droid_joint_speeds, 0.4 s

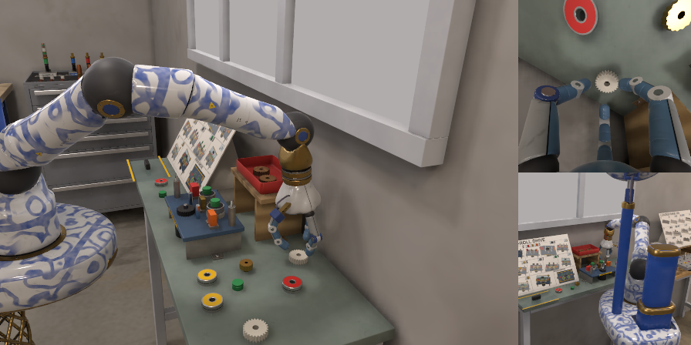R joints 26 53 46 74 -39 62 -98, 651 6 44, 11 4 -99, -50 86 -2, 47, tips 0 -32 146, 27 16 146, -28 16 147. Torso joints 492. Base. Camera 567 -746 502, -1 93 -37, 100 2 2

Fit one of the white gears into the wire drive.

[-0.08, 0.07, -0.05, -0.10, -0.01, 0.09, 0.02, 0.67, 0.000, 0.000, 0.000, 0.000, 0.000, 0.000, 0.000, 0.000, 0.000, 0.000, 0.000, 0.000, 0.000]
